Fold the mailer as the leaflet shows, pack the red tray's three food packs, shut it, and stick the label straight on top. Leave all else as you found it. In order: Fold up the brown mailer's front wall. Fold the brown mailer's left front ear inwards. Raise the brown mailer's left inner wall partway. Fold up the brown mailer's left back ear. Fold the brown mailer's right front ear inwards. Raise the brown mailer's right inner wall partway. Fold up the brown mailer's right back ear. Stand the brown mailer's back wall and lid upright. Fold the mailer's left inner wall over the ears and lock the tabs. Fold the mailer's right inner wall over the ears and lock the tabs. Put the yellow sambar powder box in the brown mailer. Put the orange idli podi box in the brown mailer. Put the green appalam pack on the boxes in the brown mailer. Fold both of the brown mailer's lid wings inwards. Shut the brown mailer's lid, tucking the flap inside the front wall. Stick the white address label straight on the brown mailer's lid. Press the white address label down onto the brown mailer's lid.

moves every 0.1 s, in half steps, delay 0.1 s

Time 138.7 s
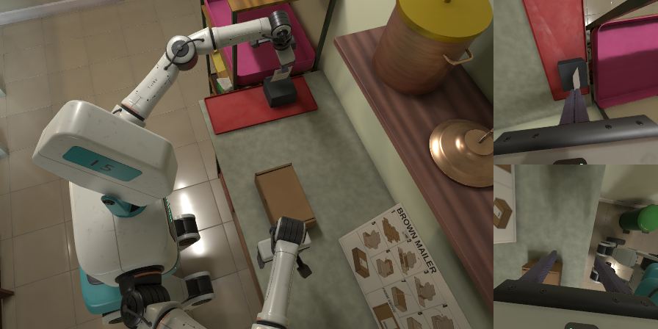C563 R532765309500600500406500467095e510694237 L542757479517596520469486594000e460701444

L500500500
hold
L500500497
L500500475
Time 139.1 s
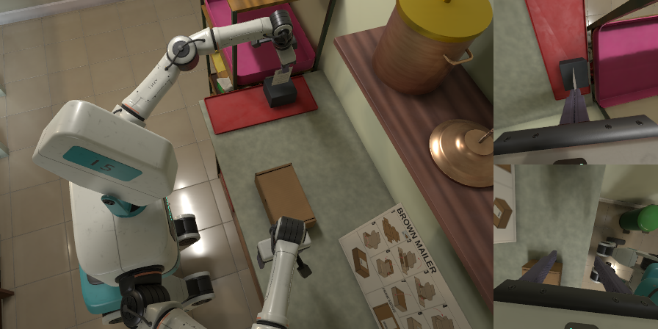C563 R532765309500600500406500467095e510694237 L543756478517597520469486594000e460701443

L500500449501496499500
L502500422499482496500
L504500401496466490500
L504500393494458489500
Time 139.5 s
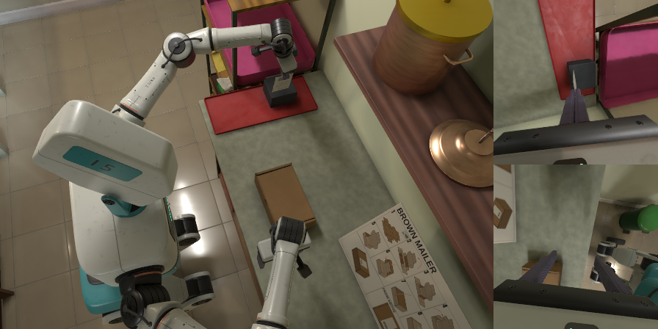C563 R532765309500600500406500467095e510694237 L543756468517596521463487592000e457698444

R501500501503500500500 L502500391494454489500
R507500504513500504500 L504500390493452487500e507470476
R513502510523500509500 L504502390494452486500
R515502513530500510500 L504500393494452486500
